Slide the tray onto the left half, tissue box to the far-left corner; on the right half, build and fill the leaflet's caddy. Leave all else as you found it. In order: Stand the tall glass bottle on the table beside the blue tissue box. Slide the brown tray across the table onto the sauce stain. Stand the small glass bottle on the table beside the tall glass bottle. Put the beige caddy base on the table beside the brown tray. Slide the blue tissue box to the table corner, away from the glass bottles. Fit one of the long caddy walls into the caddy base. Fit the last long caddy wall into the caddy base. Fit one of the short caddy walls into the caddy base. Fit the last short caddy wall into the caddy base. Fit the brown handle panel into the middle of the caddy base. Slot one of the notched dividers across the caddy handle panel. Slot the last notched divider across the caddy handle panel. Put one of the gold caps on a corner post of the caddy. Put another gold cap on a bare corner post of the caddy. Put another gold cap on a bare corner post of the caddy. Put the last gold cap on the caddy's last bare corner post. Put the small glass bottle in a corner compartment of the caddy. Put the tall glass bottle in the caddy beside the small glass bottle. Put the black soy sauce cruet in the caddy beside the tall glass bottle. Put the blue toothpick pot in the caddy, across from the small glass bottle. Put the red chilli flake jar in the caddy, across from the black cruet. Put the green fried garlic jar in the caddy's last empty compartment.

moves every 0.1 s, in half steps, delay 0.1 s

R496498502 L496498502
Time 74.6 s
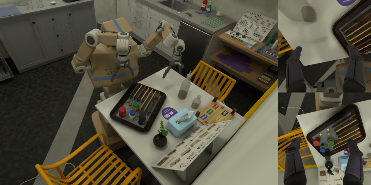C546 R487688465500600500588500547126t500426646i500574647e440640500 L576703497500600500412500453126t500575646i500426647e556640549

R496496502 L496496502
R496490502e498492496 L496490502e499494494
R496482502e495482493 L497480500e499484494
R496472502e495472493 L496472502e501476496
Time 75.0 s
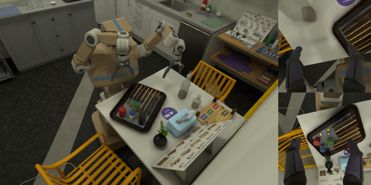C546 R487687465500600500588500547126t500426646i500574647e439638500 L576701497500600500412500453126t500575646i500426647e556639549

R496466502e497466495 L496464502e500470497
R497458500e497460495 L496458502e500462497
R497452500e500456497 L496452502e497458495
R496444502e502456501 L496444502e491454492
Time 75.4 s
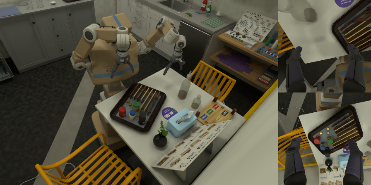C546 R487679465499600500588500547126t500426646i500574647e438629500 L576693497500600500412500453126t500575646i500426647e556631549

R496440502e502454504 L496438502498500499500e491454492
R496446502e502456501 L496446502e495456496
R496450502e501456498 L497452500e498458496
R497456500e501458496 L497456500e499460494
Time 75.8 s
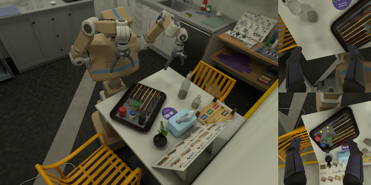C546 R487668465500600500588500547126t500426646i500574647e438620500 L576682497500600499412500453126t500575646i500426647e555621549

R496454499e501456496 L497452500e499458494
R494452501e500456497 L496452502e498456496
R496450502e501456498 L496450502e498456496
R496452502e503456497 L496452502e498456496
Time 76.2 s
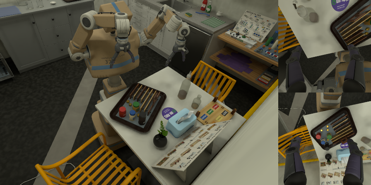C546 R487658465500600500588500547126t500426646i500574647e437610500 L576673497500600499412500453126t500575646i500426647e555612549

R496450502e503454497 L496448502e498454496
R496450502e503454497 L496448502e498454496
R497450500e503456497 L496448502e498454499
R497450500e503456497 L496448502e498454499
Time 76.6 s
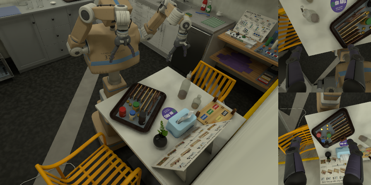C546 R487648465500600500588500548126t500426646i500574647e437600500 L576663497501600499412500453126t500575646i500426647e554602549

R496454502e501454496 L496450502e498456496
R496454502e501454496 L496450502e498456496
R496450502e501456498 L496448502e498454499
R496448502e501456498 L496446502500500500500e498454499
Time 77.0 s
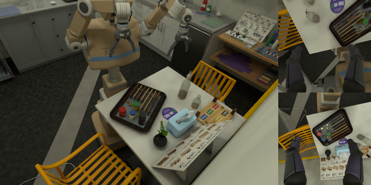C546 R487638465500600500588500547126t500426646i500574647e437590500 L576653497501600498412500453126t500575646i500426647e554592549

R496450502e501456496 L495448503e498454496
R494450501e501456496 L495448503e498454496
R494452501e501456496 L496450502e498456496
R496450502e503454497 L497448500e498454496
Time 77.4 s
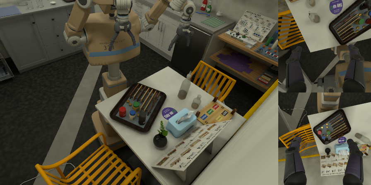C546 R487628465500600500588500547126t500426646i500574647e437580500 L576643498501600498412500453126t500575646i500426647e554582550

R496452502e503456497 L496450502e499456494
R496450502e503454497 L496448502e498454496
R496450502e501454496 L496448502e498454496
R496450502e501454496 L496448502e498454496
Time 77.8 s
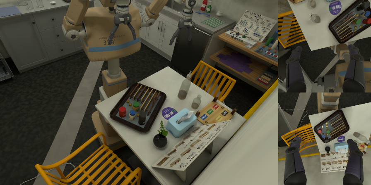C546 R487619465500600500588500547126t500426646i500574647e436570500 L576633498501600498412500453126t500575646i500426647e554572550

R494454501e499454494 L496452502e499456494
R494460501e499456492 L496460502e506458499
R496466502e499462492 L496468502e507464501
R496476502e499474494 L496476502e506476499
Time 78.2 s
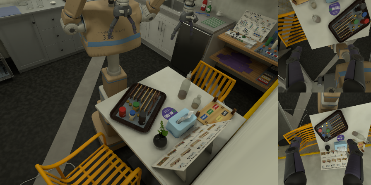C546 R487610464500600500588500547126t500426646i500574647e436560499 L576624498500600499412500453126t500575646i500426647e555562550

R496486502e503490497 L496484502e501490496
Le497498495
hold
hold
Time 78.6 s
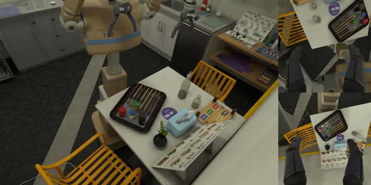C546 R487609464500600500588500547126t500426646i500574647e435558499 L576623498500600499412500453126t500575646i500426647e555561550

R481504495
R464516487
R442528474
R424538464
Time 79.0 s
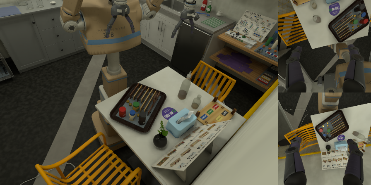C546 R482612462500600500588500547126t500426646i500574647e429556495 L576623498500600499412500453126t500575646i500426647e555561550

R411546457
R409548457e421504426
R410548458e424514428
R410548458
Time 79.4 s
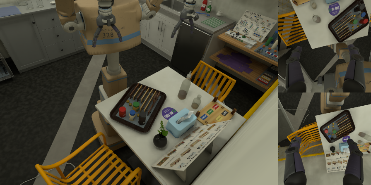C546 R464623452501600500588499547126t500426646i500574647e411556480 L576623497500600499412500453126t500575646i500426647e555561550

R410548458 L496498505498500499500
R413546461
R425540465
R434534470e452526467
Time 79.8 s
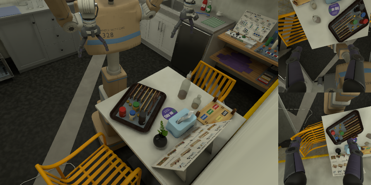C546 R447633444500600500588500547126t500426646i500574647e396560472 L576623498501600498412500453126t500575646i500426647e556561551

R454524478
R469516488
R485506496 L500498503
hold
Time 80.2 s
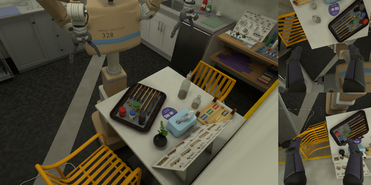C546 R440637440500600500588500547126t500426646i500574647e390563468 L576623497501600498412500453126t500575646i500426647e555561551

hold
hold
hold
hold
R499496504
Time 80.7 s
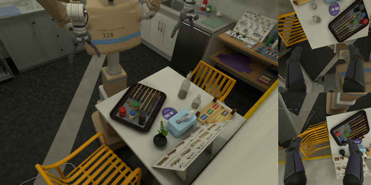C546 R440637440500600500588500547126t500426646i500574647e391563468 L576623497501600498412500453126t500575646i500426647e555561551

R498494506
hold
hold
hold
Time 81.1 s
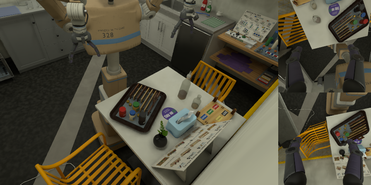C546 R440636440500600500588500547126t500426646i500574647e390563469 L576623497501600498412500453126t500575646i500426647e555561551

E502502
E515519
E536547
E557575
E567588
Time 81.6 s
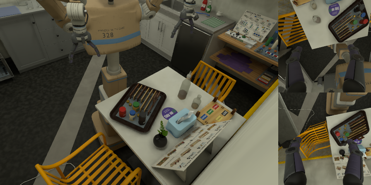C546 R440636440500600500588500547126t500426646i500574647e390563469 L576623497501600498412500453126t500575646i500426647e555561551

E558576
hold
hold
hold
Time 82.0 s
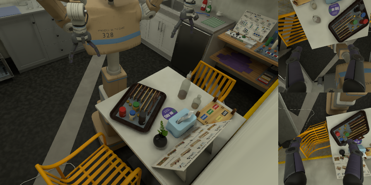C546 R440636440500600500588500547126t500426646i500574647e390563469 L576623497501600498412500453126t500575646i500426647e555561551

hold
hold
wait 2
L502516503498494501500t500491500i500510500
L507536503497486502500t500488500i500512500e536514512
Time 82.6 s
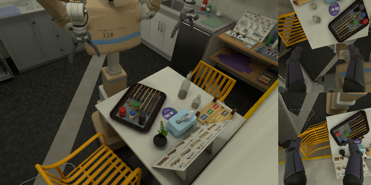C546 R440636440500600500588500547126t500426646i500574647e390563469 L576623497501600498412500452126t500574646i500426647e557561551

L514558503496478505500t500489500i500511500
L518570502494470506500t500492500i500511500
L522570500491464508500t500493500i500511500
L522560500491464508500i500511500
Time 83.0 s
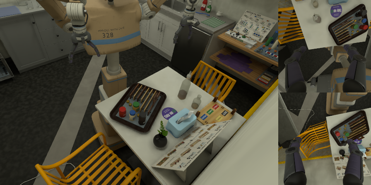C546 R440636440500600500588500547126t500426646i500574647e390563469 L579636497498600495422496438102t500560646i500442647e570568556

L519548500491462508500t500494500i500511500
R497498502 L519538500494462509500t500494500i500511500
L519528500494464509500t500493500i500511500
L521526499492464510500t500492500i500511500
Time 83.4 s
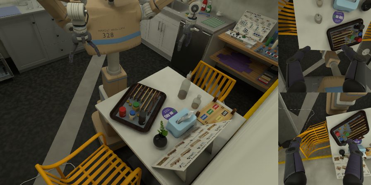C546 R440636440500600500588500547126t500426646i500574647e390563469 L584646496494599489442488420081t500553646i500455647e578575559

L519524500494464509500t500492500i500512500
L520524501495464510500t500492500i500505500
L521526499496462512500t500492500i500505500
L521526499494462513500t500492500
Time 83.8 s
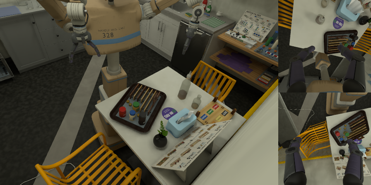C546 R440636440500600500588500547126t500426646i500574647e390563469 L588651495490598483466481408061t500543646i500465647e584582562

L519524500496464512500t500498499i500506499
L519524500496464512500t500489498i500519495
L519524500496464512500t500497499i500505499
L519524500497464514500t500487498i500513497
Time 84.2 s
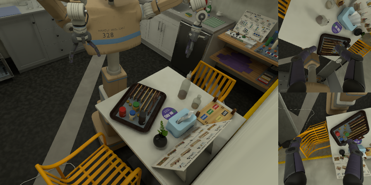C546 R440636440500600500588500547126t500426646i500574647e390563469 L593657495486596477493476403041t500534645i500476645e589588565

L519524500497466514500t500500501i500490502
L519524500497466514500
L521524499498464516500
L519524500499464517500
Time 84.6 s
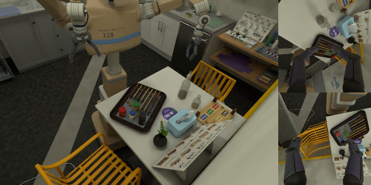C546 R440636440500600500588500547126t500426646i500574647e390563469 L597663494482594472520475405043t500531646i500471646e592594567

L518526498499466517500
L518526498499466517500
L521524499499466517500
L519524500499466517500
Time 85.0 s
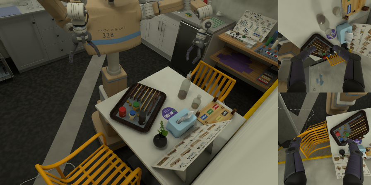C546 R440636440500600500588500547126t500426646i500574647e390563469 L602668493478592467546480413047t500532646i500468646e594599567

L519526500499466517500
L518524498500466519500
L519524500500466519500
L518524498500468519500
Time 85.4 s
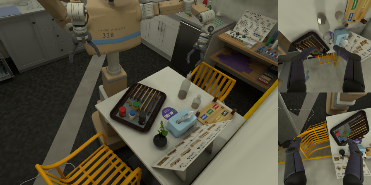C546 R440636440500600500588500547126t500426646i500574647e390563469 L606674492474589461568488427047t500532646i500468646e596605568

L516520499500472519500
L512518500501476516500
L507512500499482510500
L503506501500488507500
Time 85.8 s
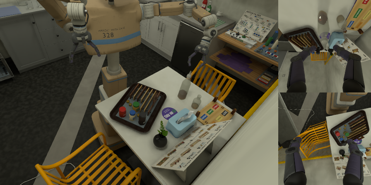C546 R440636440500600500588500547126t500426646i500574647e390563469 L610679492471585457581498441047t500532646i500468646e597609568

hold
hold
hold
hold
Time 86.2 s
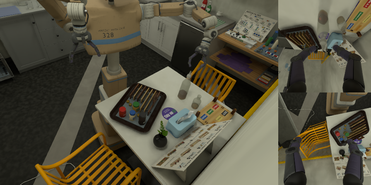C546 R440636440500600500588500547126t500426646i500574647e390563469 L611680492471585456583500444047t500532646i500468646e597610568

hold
L495494503
L492494503
L494494502
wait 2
